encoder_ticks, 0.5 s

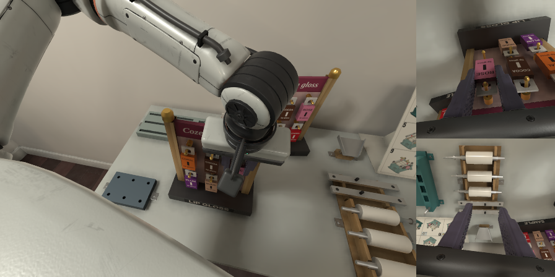R joints 105 69 -77 122 99 -100 46, 406 -289 314, 26 4 -97, -14 99 0, 46. L joints 114 25 -106 126 91 -79 115, 369 85 196, 25 7 -97, -27 96 0, 33. Torso joints 392. Base. Head 28 49. Camera 139 37 558, 58 31 -75, 47 -88 0
3248,2834,1176,3437,3174,911,2572,46,3344,2334,841,3486,3079,1145,3357,33,392,0,0,2048,2366,2605

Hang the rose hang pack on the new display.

3248,2834,1176,3437,3174,911,2572,46,3339,2338,836,3477,3073,1147,3345,46,392,0,0,2048,2366,2605
